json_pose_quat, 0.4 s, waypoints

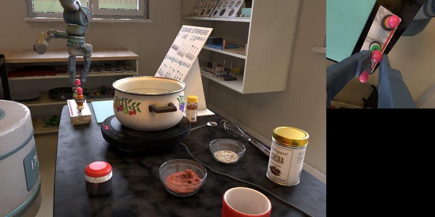R 281 424 139, -12 -3 -99, -96 -25 13, 20. Base. Camera 284 -710 397, 29 90 -32, 95 -30 2
{"arm": {"position": [0.281, 0.424, 0.139], "rotation": [0.050, 0.790, -0.610, -0.037], "gripper": 0.020}, "base": [0.000, 0.000, 0.000]}

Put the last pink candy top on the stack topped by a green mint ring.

{"arm": {"position": [0.280, 0.425, 0.128], "rotation": [0.050, 0.790, -0.610, -0.036], "gripper": 0.015}, "base": [0.000, 0.000, 0.001]}
